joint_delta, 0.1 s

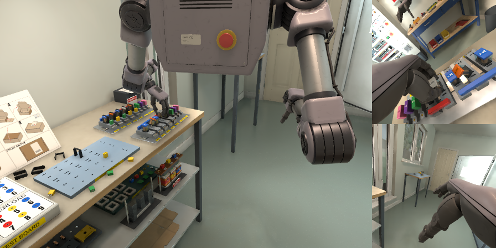R joints -46 11 139 17 -26 17, 316 -239 211, 45 38 -81, 89 -17 42, 96, tips 15 -12 123, 26 105 124, 5 106 125, -16 106 122, -40 102 103. L joints 27 22 63 55 -105 -108, 465 362 78, -1 -2 -100, 24 97 -2, 22, tips 16 -30 124, 22 -67 125, 5 -66 125, -12 -43 56, -28 -41 51. Torso joints 641. Base. Camera -769 -149 655, 86 26 -44, 27 -96 -3

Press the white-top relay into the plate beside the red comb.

Ri500500500r500500500 L500498495495505495485t504464483i498519494m500518492r500500500l500500500 B500500500
